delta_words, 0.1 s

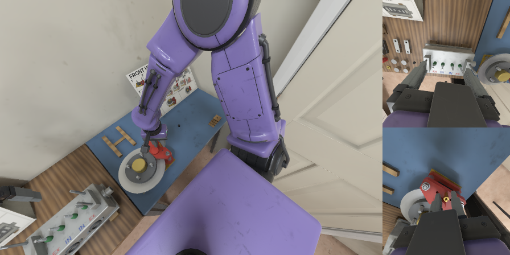R -145 533 267, 0 100 0, 100 0 5, 25. L -485 416 1, 0 100 0, 70 0 72, 94. Base. Head -46 56. Camera 660, 0 83 56, 100 0 0

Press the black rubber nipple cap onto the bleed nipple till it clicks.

R right 0 tipaway 0 open 1 L right 0 B500500500 E501500
